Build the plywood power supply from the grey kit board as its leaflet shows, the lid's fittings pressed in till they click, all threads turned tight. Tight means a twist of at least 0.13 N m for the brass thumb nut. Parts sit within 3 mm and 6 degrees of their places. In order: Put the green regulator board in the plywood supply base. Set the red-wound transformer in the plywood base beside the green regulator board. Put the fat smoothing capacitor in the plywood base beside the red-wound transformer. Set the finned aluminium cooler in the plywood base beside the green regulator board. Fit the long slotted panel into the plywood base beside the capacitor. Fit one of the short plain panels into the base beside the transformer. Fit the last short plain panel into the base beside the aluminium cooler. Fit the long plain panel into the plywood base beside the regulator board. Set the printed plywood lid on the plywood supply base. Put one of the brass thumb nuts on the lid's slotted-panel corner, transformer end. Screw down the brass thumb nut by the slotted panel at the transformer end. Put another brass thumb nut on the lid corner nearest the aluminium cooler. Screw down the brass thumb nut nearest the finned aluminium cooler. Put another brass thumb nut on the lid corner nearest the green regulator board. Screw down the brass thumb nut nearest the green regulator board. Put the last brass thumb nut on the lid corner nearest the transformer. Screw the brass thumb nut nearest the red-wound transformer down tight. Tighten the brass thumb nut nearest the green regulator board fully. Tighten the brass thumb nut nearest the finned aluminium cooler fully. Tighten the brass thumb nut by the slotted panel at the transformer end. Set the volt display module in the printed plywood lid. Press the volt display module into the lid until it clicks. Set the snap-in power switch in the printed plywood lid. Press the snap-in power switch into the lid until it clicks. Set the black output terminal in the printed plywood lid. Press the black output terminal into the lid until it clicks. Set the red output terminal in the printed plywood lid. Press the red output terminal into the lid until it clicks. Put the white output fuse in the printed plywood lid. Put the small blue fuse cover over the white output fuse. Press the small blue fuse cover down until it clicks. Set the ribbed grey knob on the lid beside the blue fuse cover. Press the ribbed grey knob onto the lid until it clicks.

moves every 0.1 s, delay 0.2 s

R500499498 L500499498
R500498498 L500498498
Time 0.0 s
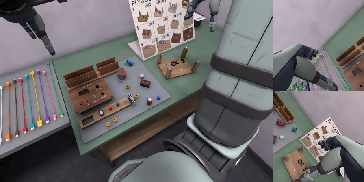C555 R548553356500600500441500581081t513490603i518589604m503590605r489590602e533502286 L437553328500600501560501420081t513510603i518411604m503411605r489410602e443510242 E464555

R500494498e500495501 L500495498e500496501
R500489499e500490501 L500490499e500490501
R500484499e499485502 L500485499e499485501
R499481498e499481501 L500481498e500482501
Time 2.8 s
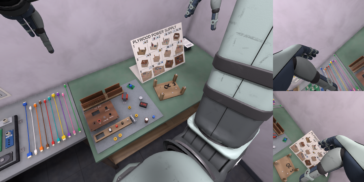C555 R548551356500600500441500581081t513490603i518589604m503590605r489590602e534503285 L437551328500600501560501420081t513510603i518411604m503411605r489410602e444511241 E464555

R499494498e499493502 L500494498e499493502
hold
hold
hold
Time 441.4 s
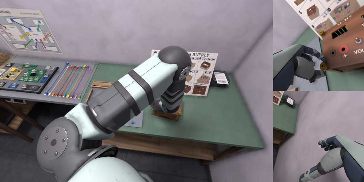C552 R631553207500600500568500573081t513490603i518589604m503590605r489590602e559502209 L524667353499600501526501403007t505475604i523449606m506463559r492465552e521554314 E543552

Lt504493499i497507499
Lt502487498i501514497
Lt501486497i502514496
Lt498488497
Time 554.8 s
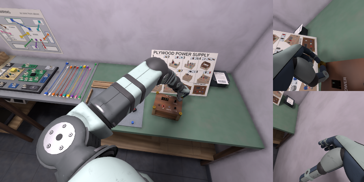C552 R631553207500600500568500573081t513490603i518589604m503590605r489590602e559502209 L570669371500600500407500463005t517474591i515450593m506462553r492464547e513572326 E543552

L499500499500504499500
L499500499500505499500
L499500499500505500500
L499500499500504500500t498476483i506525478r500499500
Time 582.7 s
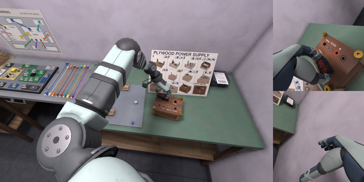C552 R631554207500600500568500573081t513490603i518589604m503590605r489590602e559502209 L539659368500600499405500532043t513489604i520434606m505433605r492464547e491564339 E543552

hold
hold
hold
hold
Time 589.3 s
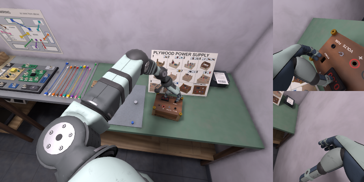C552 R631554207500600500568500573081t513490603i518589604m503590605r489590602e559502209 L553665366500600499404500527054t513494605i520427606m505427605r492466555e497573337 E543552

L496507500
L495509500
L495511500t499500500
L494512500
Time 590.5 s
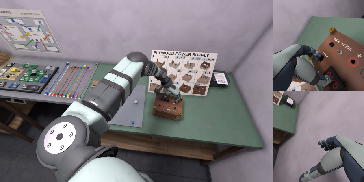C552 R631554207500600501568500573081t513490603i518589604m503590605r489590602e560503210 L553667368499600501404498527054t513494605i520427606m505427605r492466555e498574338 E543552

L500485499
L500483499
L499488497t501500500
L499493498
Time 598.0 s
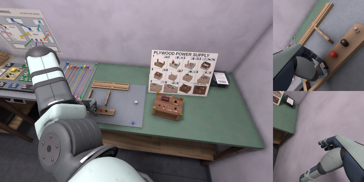C552 R631553207500600500568500573081t513490603i518589604m503590605r489590602e560503209 L431682355500600500490500401012t513477605i513442606m505463562r492466555e424567332 E543552

Lt501494499i501509498r500500497
Lt500493499i501509498
Lt501492498i501508498m501500497r500500498
Lt501490498i501509498r500500498
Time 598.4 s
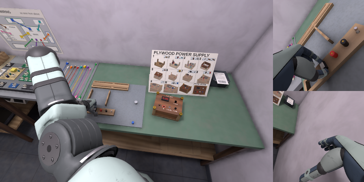C552 R631553207500600500568500573081t513490603i518589604m503590605r489590602e560503209 L431682355500600500490500401009t513476604i513446605m505463559r492466553e424567332 E543552

L500498499t501489497m500500497r500500498
L500495499m500500497r500500498
L500489499
L500481499t501491498i502510497m500500498r500500498
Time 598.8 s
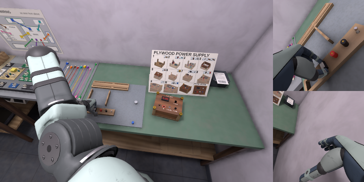C552 R631553207500600500568500573081t513490603i518589604m503590605r489590602e560503209 L431682355500600500490500401008t513476604i513446605m505463556r492466551e424567332 E543552

L500467498e522472507
L501456498e527464505
L508456499m500499499r500499499
L518462500500501500500
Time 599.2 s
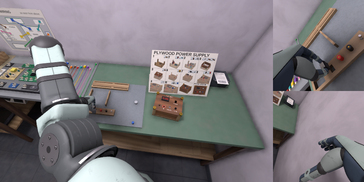C552 R631553207500600500568500573081t513490603i518589604m503590605r489590602e560503209 L431672354500600500490500401009t513476604i513446605m505463554r492466549e430560335 E543552

L535476500
L550489501500502500500t501490497m500500499r499499499
L557497502500503500500
L558499502
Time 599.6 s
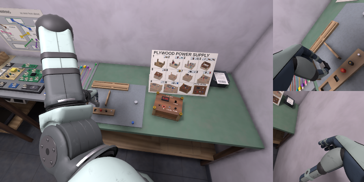C552 R631553207500600500568500573081t513490603i518589604m503590605r489590602e560503209 L441659355500600500489500401009t513476604i513446605m505462553r492465548e443546336 E543552

L559499502500502500500
L561499502500502500500
L561499502500503500500
L558499502
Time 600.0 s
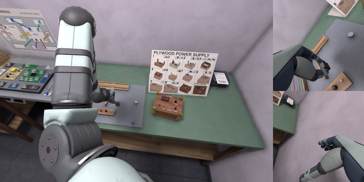C552 R631553207500600500568500573081t513490603i518589604m503590605r489590602e560503209 L466658357500600500485500401009t513476604i513446605m506462553r491464547e460542337 E543552

L558499503500502500500
L560499503500502500500
L558499502500502500500
L557499502
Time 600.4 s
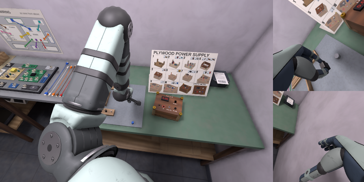C552 R631553207500600500568500573081t513490603i518589604m503590605r489590602e559502209 L492658359500600500481500402009t513476604i513446605m506462553r491464547e485540333 E543552

L558499503501502500500
L560499504501502500500
L558499503500502500500
L556500503500502500500
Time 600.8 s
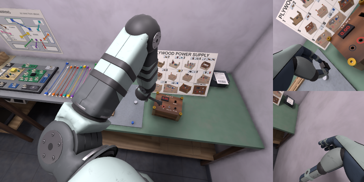C552 R631553207500600500568500573081t513490603i518589604m503590605r489590602e559502209 L517658361499600501478500402009t513476604i513446605m506462553r491464547e502542326 E543552

L557500503500502499500
L559500503500502499500
L554500503500502500500
L545501502500502500500
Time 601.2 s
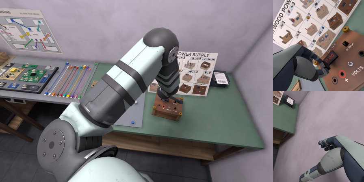C552 R631554207500600500568500573081t513490603i518589604m503590605r489590602e559502209 L542658363500600500476500403009t513476604i513446605m506462553r491464547e512546319 E543552

L529502502
L513502501
hold
L499499500
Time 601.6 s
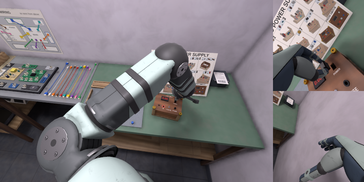C552 R630554207500600500568500573081t513490603i518589604m503590605r489590602e559502209 L559659364499600500473500404009t513476604i513446605m506462553r491464547e519553315 E543552

hold
hold
hold
hold
L498499501
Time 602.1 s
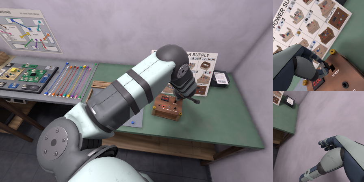C552 R631553207500600500568500573081t513490603i518589604m503590605r489590602e559502209 L560659364500600500473500404009t513476604i513446605m506462553r491464547e520554315 E543552

L497499502
hold
L498500500
Lt502490497i500509497r500499499
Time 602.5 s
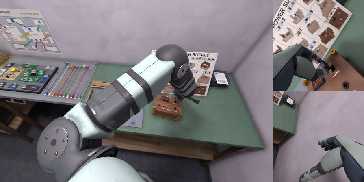C552 R631554207500600500568500573081t513490603i518589604m503590605r489590602e559502209 L559659365500600500473500404009t513476604i513446605m506462553r491464547e520554315 E543552

hold
hold
L499501500501500499500
L499506500502499499500
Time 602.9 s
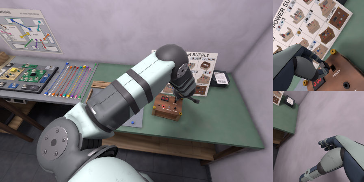C552 R631554207500600500568500573081t513490603i518589604m503590605r489590602e559502209 L559659365500600500473500404009t514476604i513446605m506462553r491464547e520554315 E543552

L499512499503498498500
L499513499
L499509500502499499500
L499505500
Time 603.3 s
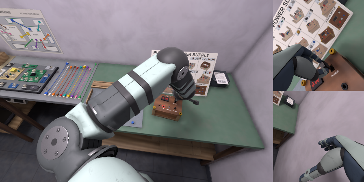C552 R631554207500600500568500573081t513490603i518589604m503590605r489590602e559502209 L560662365501600503475503403009t514475604i513446605m506462553r491463546e521557315 E543552

hold
hold
hold
L499499500500501500500
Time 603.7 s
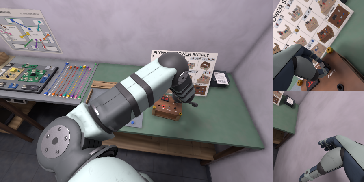C552 R631554207500600500568500573081t513490603i518589604m503590605r489590602e559502209 L560665365502600505476505403009t514475604i513446605m506462553r491464546e521560315 E543552

L499499500500503500500t500490498i502509498
L498499501500504500500
L498499500500505500500
L498499500501505500500
hold
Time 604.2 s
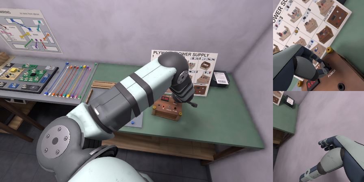C552 R631554207500600500568500573081t513490603i518589604m503590605r489590602e559502209 L560665365502600505472505404009t514475604i513445605m506462553r491464546e521559315 E543552

L499499500500501500500
L499499500
hold
hold
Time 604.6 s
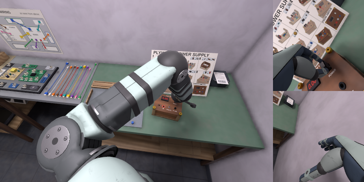C552 R631554207500600500568500573081t513490603i518589604m503590605r489590602e559502209 L560664365502600505468505405008t513475604i513445606m506462553r491464546e521559316 E543552

L498500500500498500500
L498500500500495500500
L499501499500495500500
L499503499
L499505500
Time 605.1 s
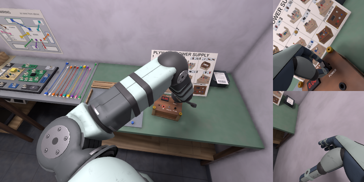C552 R631554207500600500568500573081t513490603i518589604m503590605r489590602e559502209 L559665365501600505472505404008t513475604i513445606m506462553r491464546e521559315 E543552

L498505500
L498505500
L499505500
L499504500
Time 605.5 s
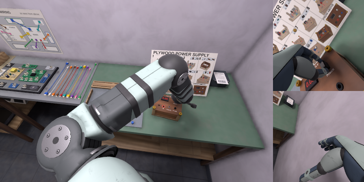C552 R631554207500600500568500573081t513490603i518589604m503590605r489590602e559502209 L559667365501600505473505404009t513475604i513445606m506462553r491463546e522561315 E543552

L498502500
hold
L498499500
hold
hold
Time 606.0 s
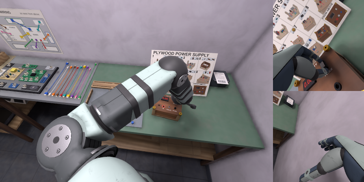C552 R631554207500600500568500573081t513490603i518589604m503590605r489590602e559502209 L559668365501600505473505404009t513475605i513445606m506462553r491464546e522563316 E543552

L499500500
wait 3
Lt500495499i500506499
Lt500499500i500501500
Lt500501500i500499500
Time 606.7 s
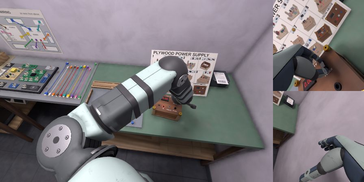C552 R631554207500600500568500573081t513490603i518589604m503590605r489590602e559502209 L560668365501600505473505404009t513475605i513445606m506462553r491463546e522563315 E543552

hold
L498500500t500501500i500499500
Lt500501500i500499500
Lt500505500i500496500
hold
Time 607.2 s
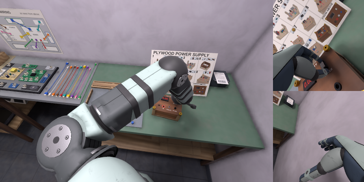C552 R631554207500600500568500573081t513490603i518589604m503590605r489590602e559502209 L559668365501600505473505404011t513477605i513443606m506463553r491464546e522563315 E543552

Lt500505500
Lt500504500i500499500
L499498499
L499495499t500503500
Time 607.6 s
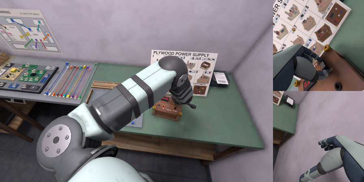C552 R631554207500600500568500573081t513490603i518589604m503590605r489590602e559502209 L559668365501600505473505404017t513480604i513440606m506463553r491463546e522563315 E543552

L499491501t500501500m500500502r500501502
L500488503499500500500t500499500m500500505r500501504
L501489507498500500500i500501500m500501507
L503494513496500500500t499498500m500501506r500501505
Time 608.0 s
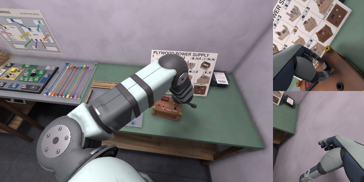C552 R631554207500600500568500573081t513490603i518589604m503590605r489590602e559502209 L559666365501600505473505404019t513483604i513440606m505463553r491464547e522561315 E543552

L503498515496500500500m500500505r500501504
L501501510m500500503r501501504
L500502504499500500500i499500500r501501503
L499502501
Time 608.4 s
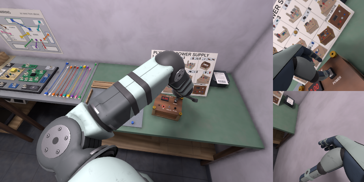C552 R631554207500600500568500573081t513490603i518589604m503590605r489590602e559502209 L561664370501600500473500404016t513481604i513441606m506463561r491465553e520560318 E543552

L499502500
L498504499
L498506498
L497508497
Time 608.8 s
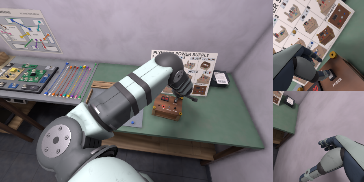C552 R630554207500600500568500573081t513490603i518589604m503590605r489590602e559502209 L561665370501600500473500404016t512481604i512440606m506464562r492466555e519562318 E543552

L497510496
L497512496
L497512497t500502501
L497512498
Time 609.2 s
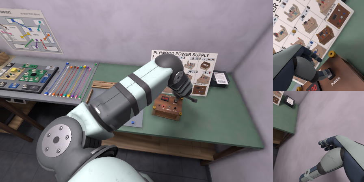C552 R631554207500600501568500573081t513490603i518589604m503590605r489590602e560503210 L562666371501600500473500404015t512479604i512440606m506464562r492466555e520563319 E543552

Lt501504501
hold
Lt501504501
L496513497
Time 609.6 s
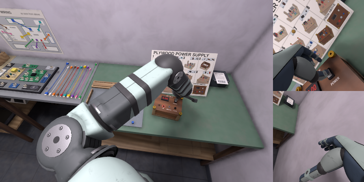C552 R631554208500600501568500573081t513490603i518589604m503590605r489590602e560503210 L562666371501600500473500404015t512479604i512440606m506464562r492466555e520564319 E543552

L496515496t501504502
L496516495
L496518495t502505502
L496519495t502506502
Lt502507502
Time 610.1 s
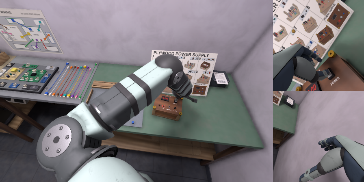C552 R631554208500600501568500573081t513490603i518589604m503590605r489590602e560503211 L562666371502600500473500404014t512479604i512440606m506464562r492466555e520564320 E543552

Lt502508502
Lt502509502
Lt502509502
Lt502510502
hold
Lt502511502
hold
Lt502511502
L497517496t502512502
